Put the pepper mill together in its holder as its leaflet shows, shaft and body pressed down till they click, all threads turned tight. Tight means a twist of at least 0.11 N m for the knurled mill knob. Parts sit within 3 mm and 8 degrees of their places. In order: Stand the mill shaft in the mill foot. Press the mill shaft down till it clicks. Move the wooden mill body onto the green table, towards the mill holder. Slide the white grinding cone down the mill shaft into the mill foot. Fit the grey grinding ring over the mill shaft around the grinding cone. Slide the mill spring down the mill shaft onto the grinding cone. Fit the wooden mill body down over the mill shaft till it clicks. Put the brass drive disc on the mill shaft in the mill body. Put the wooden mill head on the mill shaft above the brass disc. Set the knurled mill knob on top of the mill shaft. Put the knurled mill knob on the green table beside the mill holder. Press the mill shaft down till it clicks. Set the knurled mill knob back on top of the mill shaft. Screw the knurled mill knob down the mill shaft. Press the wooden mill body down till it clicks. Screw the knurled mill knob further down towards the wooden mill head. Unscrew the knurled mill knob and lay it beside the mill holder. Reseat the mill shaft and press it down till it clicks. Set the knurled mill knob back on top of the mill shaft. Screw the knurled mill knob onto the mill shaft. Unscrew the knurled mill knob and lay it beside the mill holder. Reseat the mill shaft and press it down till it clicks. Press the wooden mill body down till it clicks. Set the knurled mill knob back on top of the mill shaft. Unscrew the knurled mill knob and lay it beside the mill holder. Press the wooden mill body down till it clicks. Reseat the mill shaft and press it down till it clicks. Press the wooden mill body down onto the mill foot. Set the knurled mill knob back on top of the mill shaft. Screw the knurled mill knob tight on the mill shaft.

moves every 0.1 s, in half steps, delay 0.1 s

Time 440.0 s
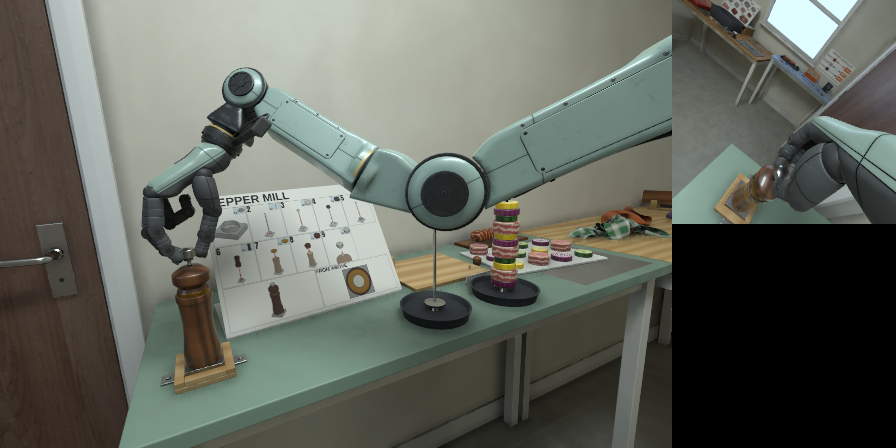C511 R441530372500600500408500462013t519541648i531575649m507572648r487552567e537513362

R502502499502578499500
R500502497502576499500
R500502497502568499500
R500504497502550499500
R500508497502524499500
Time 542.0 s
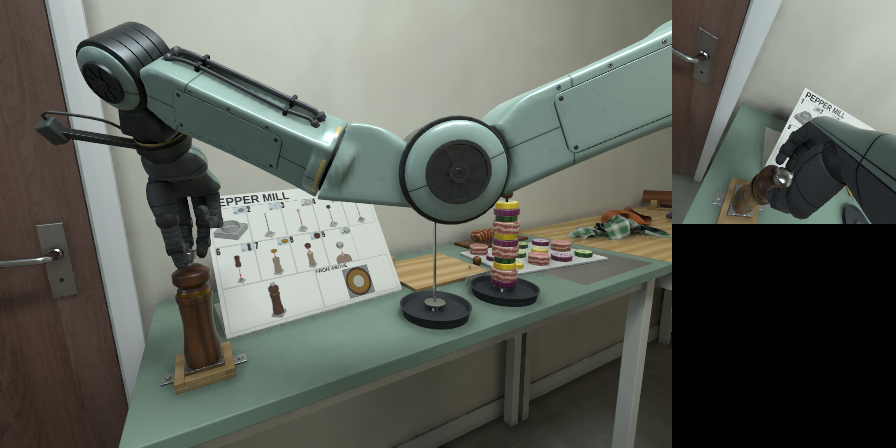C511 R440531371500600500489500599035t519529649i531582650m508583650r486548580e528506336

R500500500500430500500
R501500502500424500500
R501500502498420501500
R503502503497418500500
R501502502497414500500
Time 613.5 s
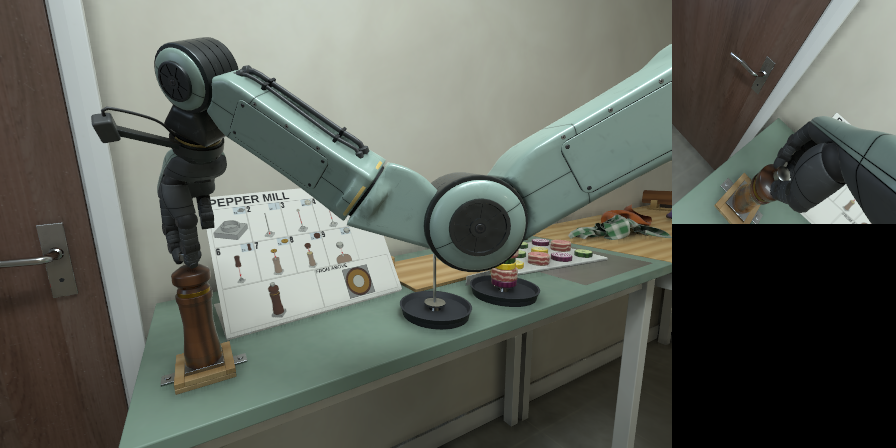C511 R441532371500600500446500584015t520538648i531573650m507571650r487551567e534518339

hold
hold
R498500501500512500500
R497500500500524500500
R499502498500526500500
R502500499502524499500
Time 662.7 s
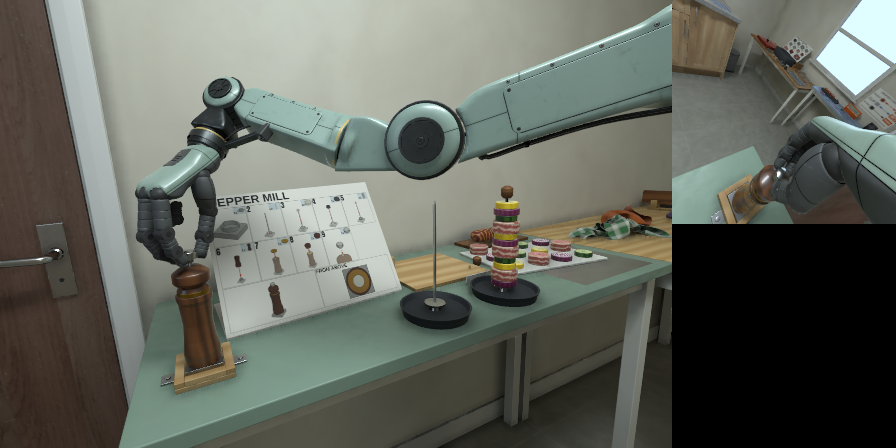C511 R440531372500600500439500420017t519537648i530573650m508574650r487549574e531496367

R500498500r500501498
hold
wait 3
R500496500t501514496i499494498m499494497
R498494501t502526492i498488496m499488495
R498494501t504535486i498483494m499484492r500501498
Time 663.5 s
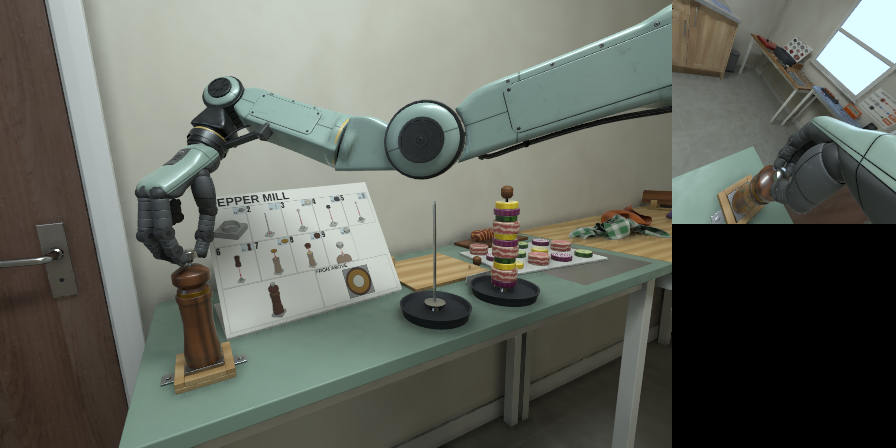C511 R440530372500600500439500420017t520537648i530573650m508573650r487550572e531495367

R501494502m499484492r500501497
Ri497482493m499483492
Rr500501498
R500500500
hold
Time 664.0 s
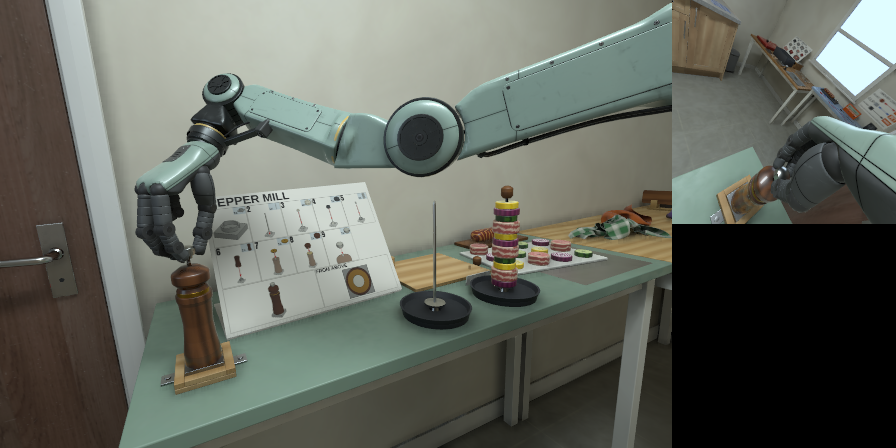C511 R440529372500600500439500420014t520540648i531572650m508573650r486551568e531495367

hold
R500500500500518500500
R500500500500536500500
R502502499500550500500
R502502499500558500500
R502504499502564499500
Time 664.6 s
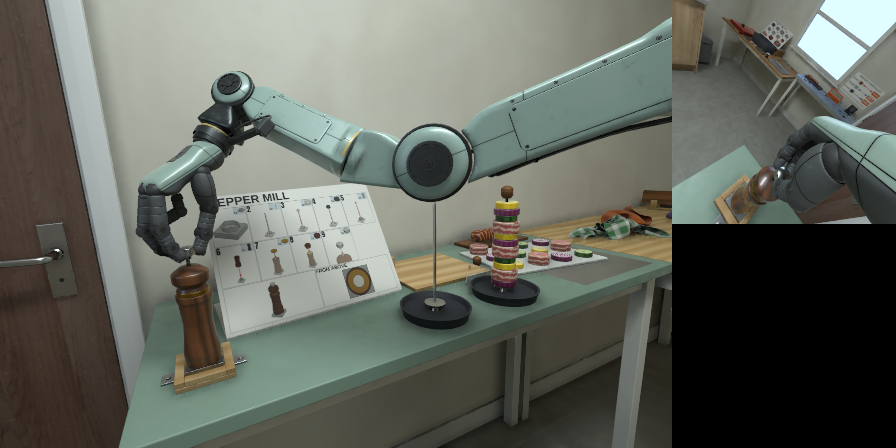C511 R440529372500600499422500438014t520540648i531572650m508573650r486551568e534505365

R502502499502570499500
R502502499500566500500
R502502499501556502500
R500504500502536499500
R500508500502516499500
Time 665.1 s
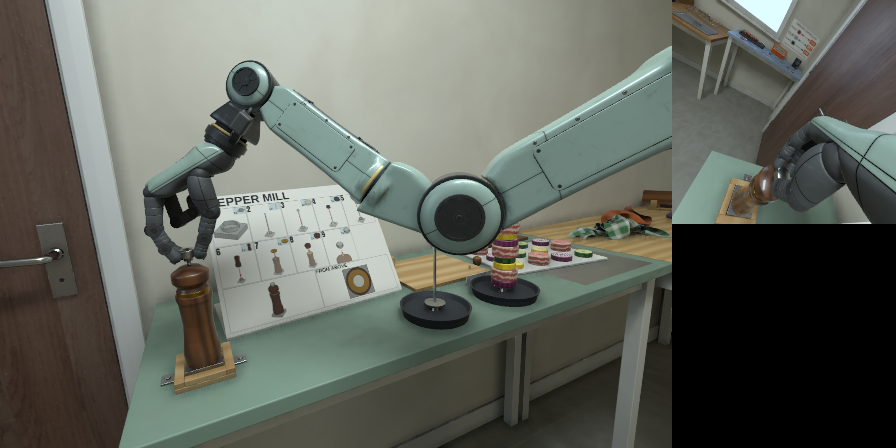C511 R441530372499600499400499494014t520540648i531572650m508573650r486551568e539520356

R500512500
R500512500
R500516500
R500518500500498497500
R500520500t502532487r500500499
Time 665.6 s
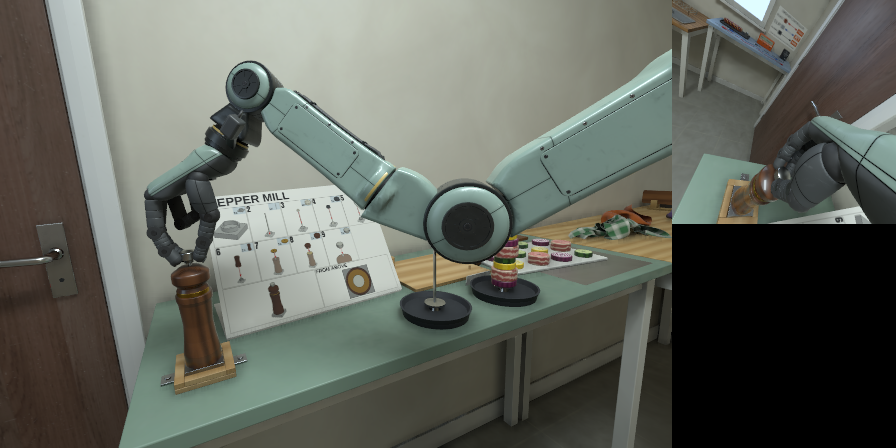C511 R441531372499600500400499502014t520540648i531572650m508573649r486551568e540522355

hold
hold
R500518500
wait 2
R498520501
hold
R501522502
hold
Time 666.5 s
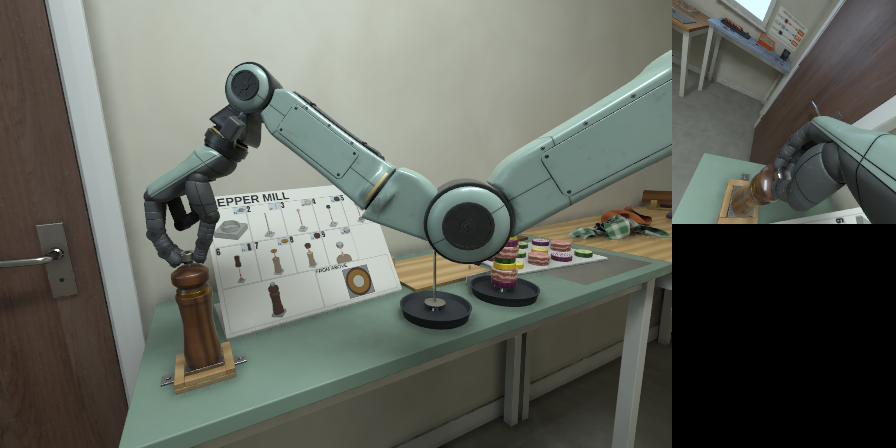C511 R440532372499600500400499501013t519540648i531572650m508573649r487551567e540522355

hold
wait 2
R500516500
R500512500500502497500
R498512501500520497500
R500512500500542497500
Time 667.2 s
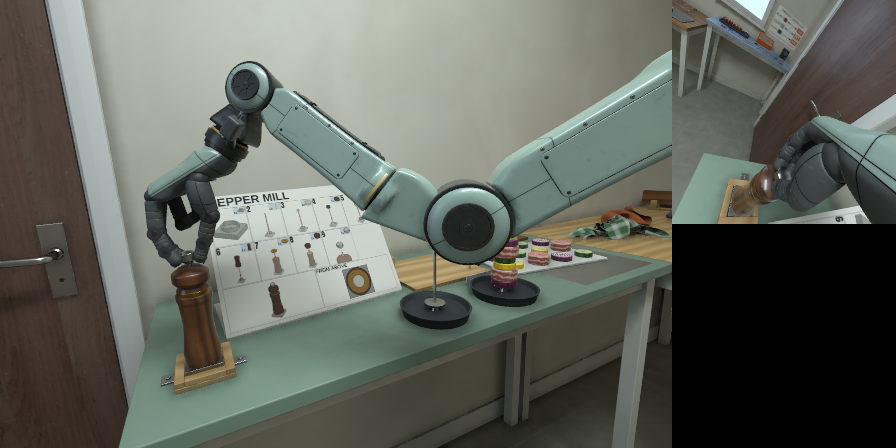C511 R441532372499600500400499504014t519540648i531572650m508573649r487551567e540522354

R502512499500562497500
R500512497500576497500
R500512497500582497500
R499512498500582497500
R499512498500582497500
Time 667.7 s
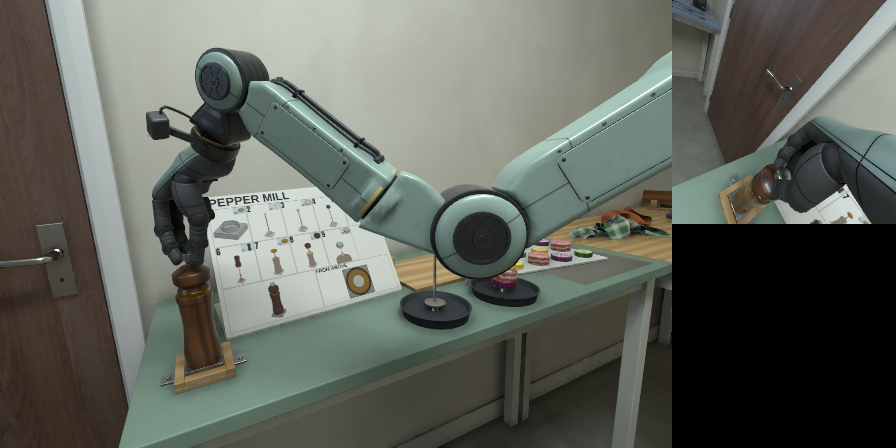C511 R441532372499600499424500565014t518540648i531572649m508573649r487551567e538523345

R500512497502582496500
R500512497502578496500
R499512498500572497500
R499512498500562497500
R499512498500554497500
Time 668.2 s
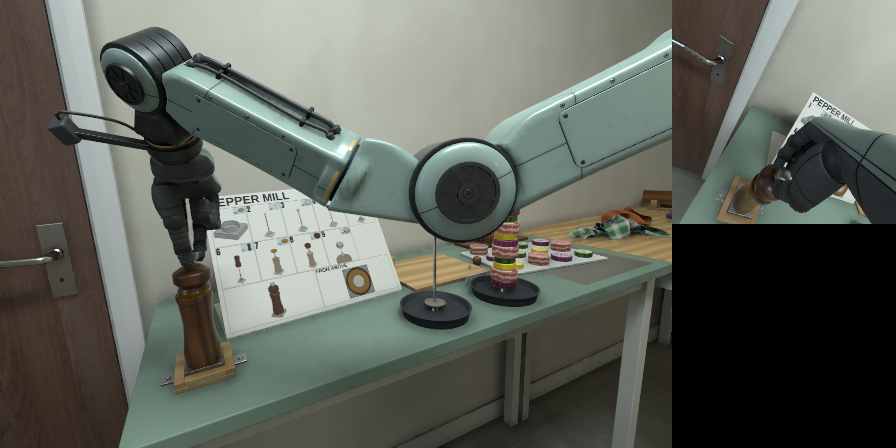C511 R441532372499600500492500600014t518540648i531572649m508573649r487551567e527506336

R500512497500538497500
R502512499500516497500
hold
Rt505533487
hold
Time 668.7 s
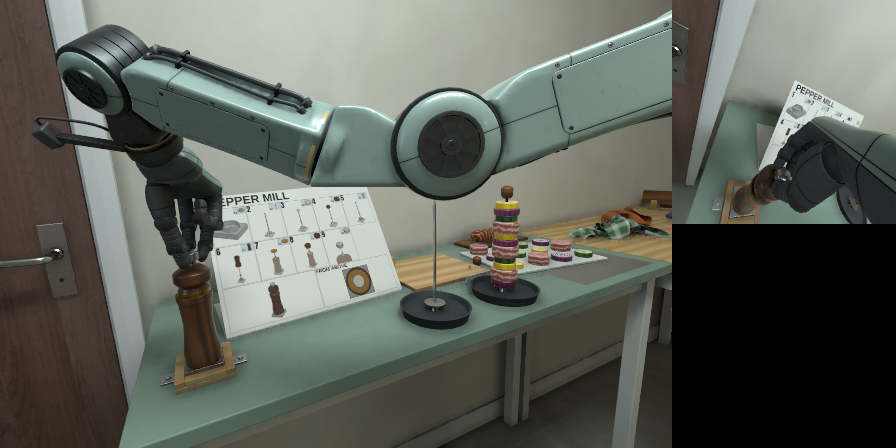C511 R441532371499600501510500600014t518540648i531572649m508573649r487551567e525499335

hold
R499512498499486498500
R502512499499470498500
R503512500499456498500
R500512500499444498500
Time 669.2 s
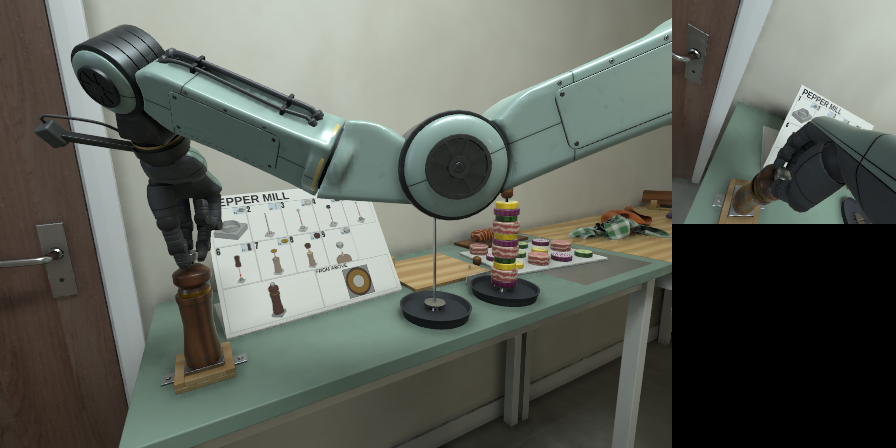C511 R441532371499600500495500600014t520540648i531572649m508572649r487551567e526504335

R500512500500434497500
R501512502500424497500
R501512502499418498500
R501512502499418498500
R500514503499420498500
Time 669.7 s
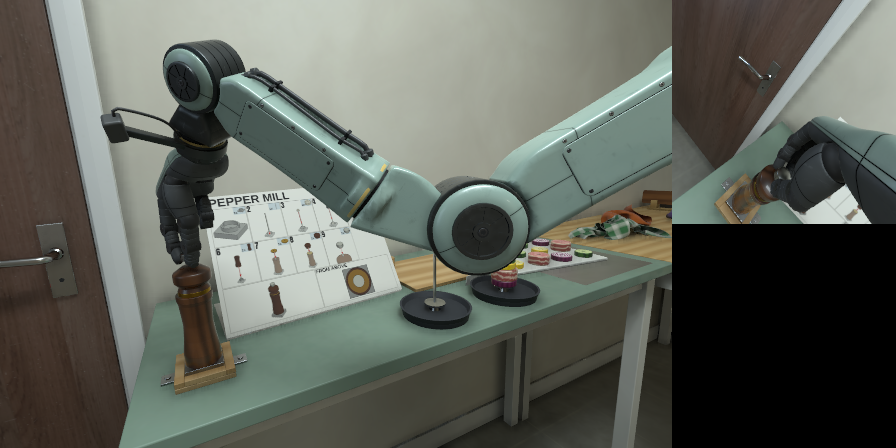C511 R441532371500600501427499569014t520540648i531572649m508572649r487551567e537522342

R498516501499424498500
R500518500499426498500
R501518502497428500500
R500520503497432500500
R498520501497434497500
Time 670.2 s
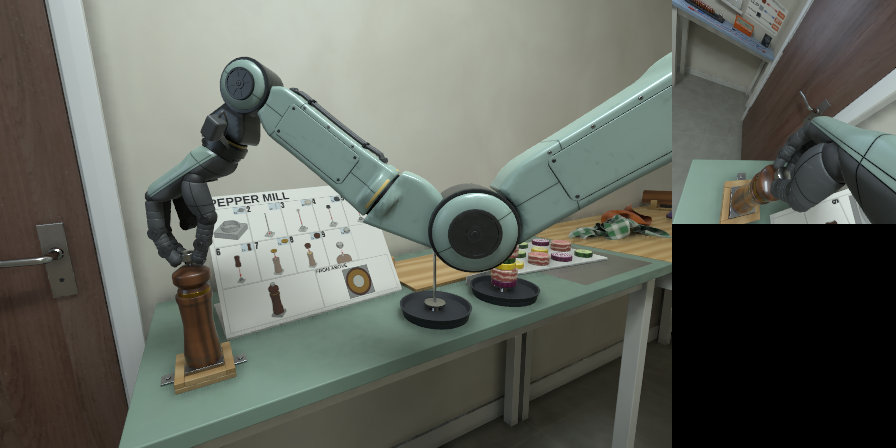C511 R441532372499600501400499507013t520540648i531572649m508572649r487551567e540523353

R498520501497436497500t502533486i497482493m500485493
R498520501499438498500
R498520501499442498500
R500520503499444498500
R498518501499446498500
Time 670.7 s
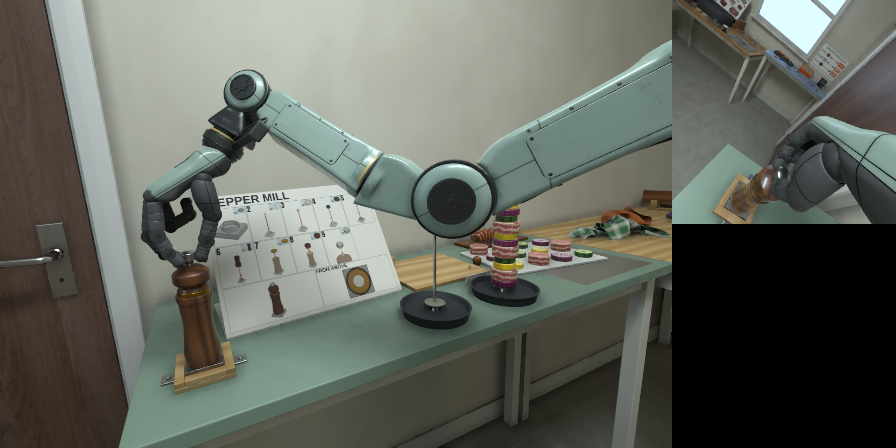C511 R441532372499600501410500457013t521539648i532571649m509572649r487551567e537515361

R498518501497450497500
R498518501499456498500
R498518501499462498500
R498518501499472498500
R498518501499482498500
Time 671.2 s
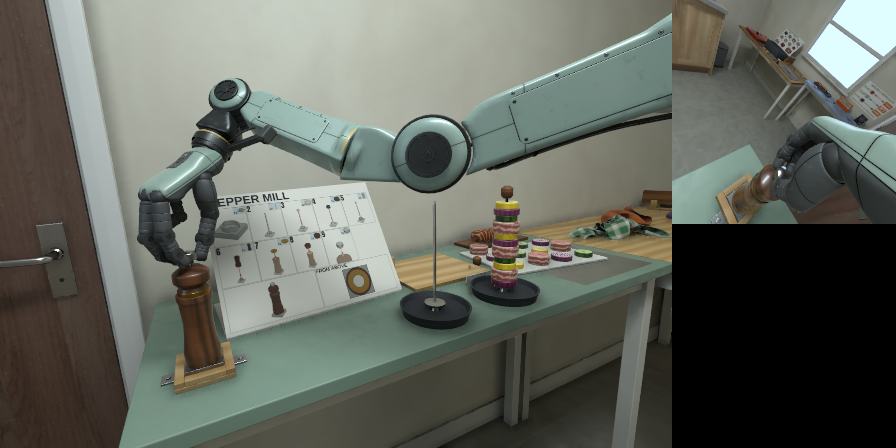C511 R440532372499600500436500423013t521540648i532571649m509572649r487551567e532498366

R500518500499490498500
hold
hold
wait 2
R498516501
R500512500
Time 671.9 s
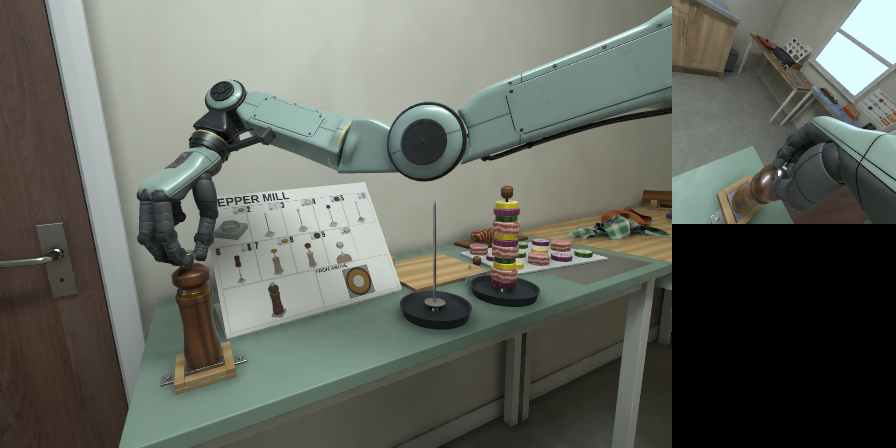C511 R441532372499600500439499421013t521540648i532571649m509572649r487551567e531496367

R500510500
R500506500
hold
R500504500
hold
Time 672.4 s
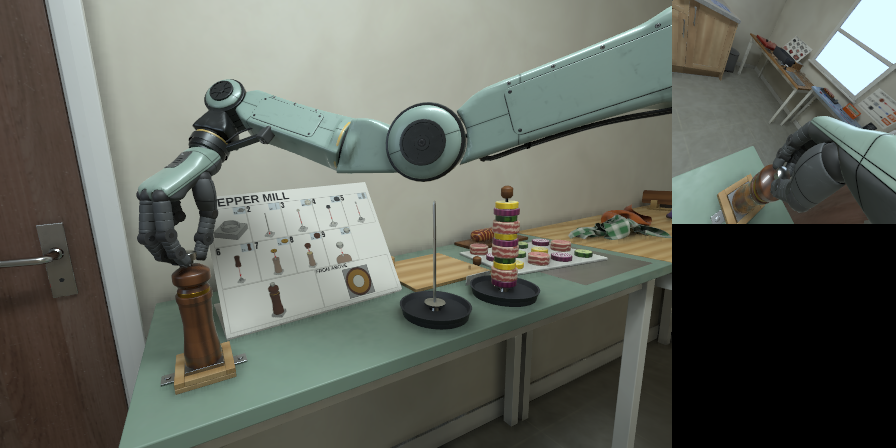C511 R441531372500600500439500421013t520540648i532571649m509573649r487551567e531496367

hold
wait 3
R500500500
R500496500
R500494500
R500492500
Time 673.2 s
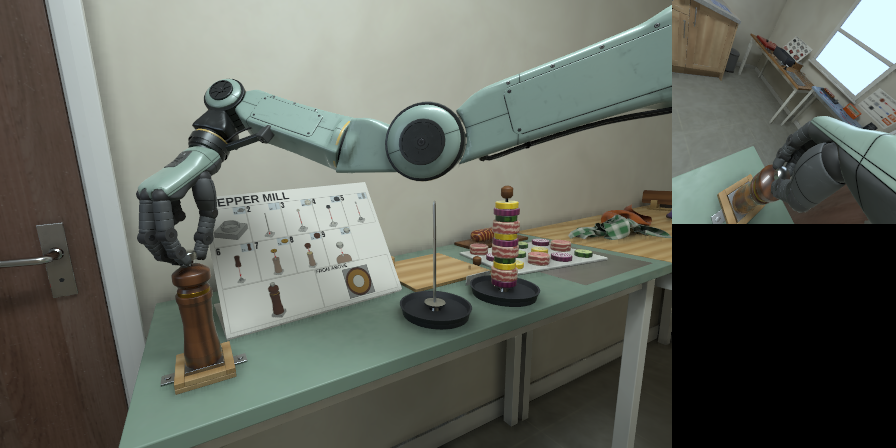C511 R441531372500600500439500421013t520540648i532571649m509573650r487551567e531496367

R500490500
R500492500
R500496500
R500498500
hold
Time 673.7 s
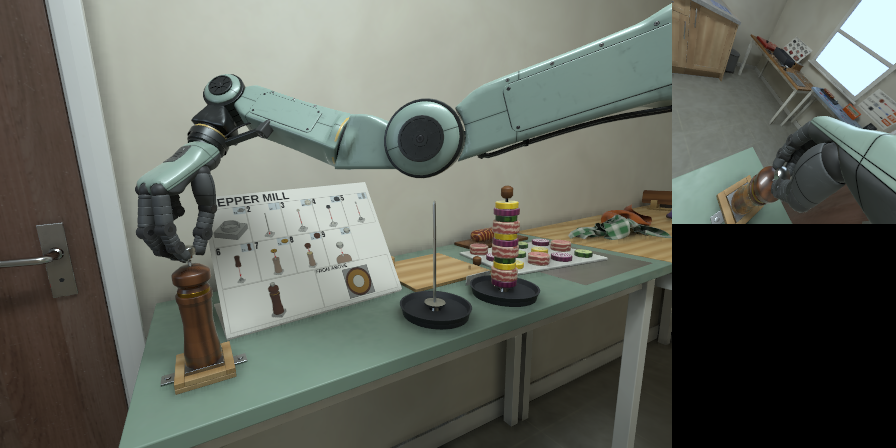C511 R440529372500600500439500420013t519540648i532571649m509573650r487551567e531495367

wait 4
R502500499
R503500497
R503500497
R502498496
hold
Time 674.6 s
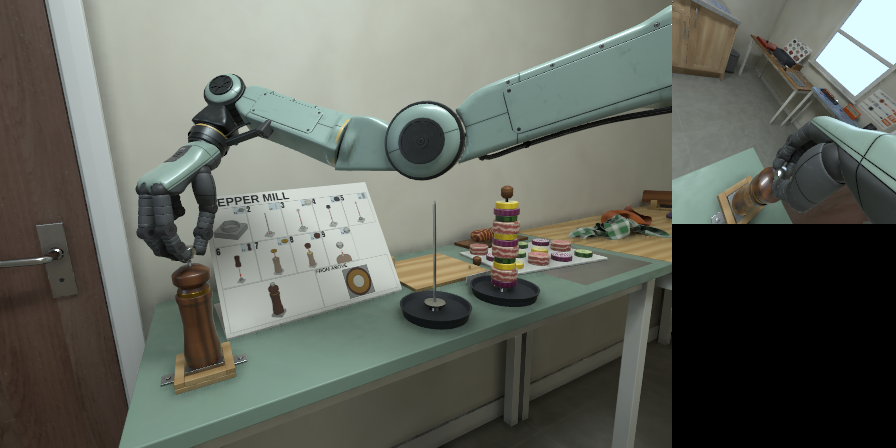C511 R441529371500600500439500420013t519540648i532571649m509573650r487551567e531496367

R502500499
hold
hold
Rt504533487i495482493
hold
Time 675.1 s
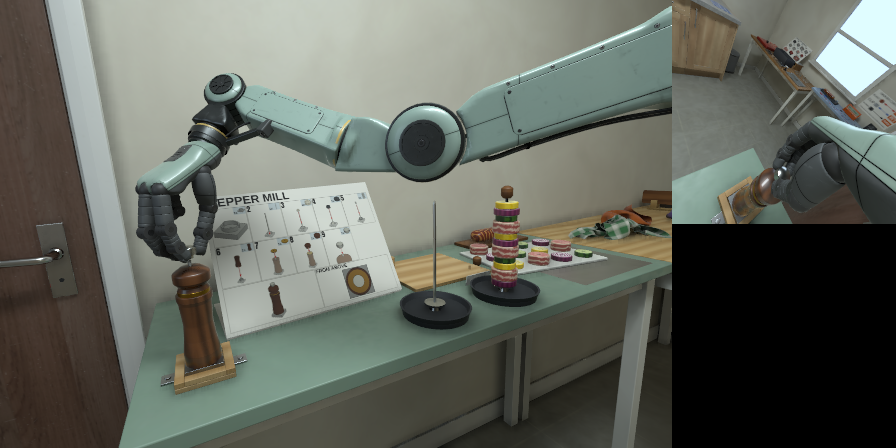C511 R441529371500600500439500420013t519540648i532571649m509573650r487551567e531497367

hold
R500494500t503527490i496484494m499487495
R500488500t503522492i497487495m499490496
R498486501t502519494i498489496m500492497
R497486503t502516495i498490497
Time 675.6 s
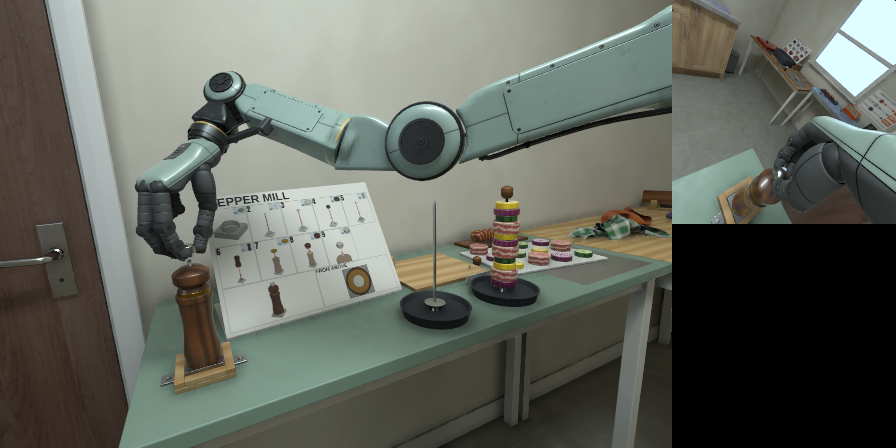C511 R441528371500600500439500420014t519539648i530572650m508573650r487551567e531496367

R497492503t502514496i498491497m500493498
R497498503t502513496i498492497m499494498
R497506503t501512497
R498510501i499492498
R500512500t501511497i499493498
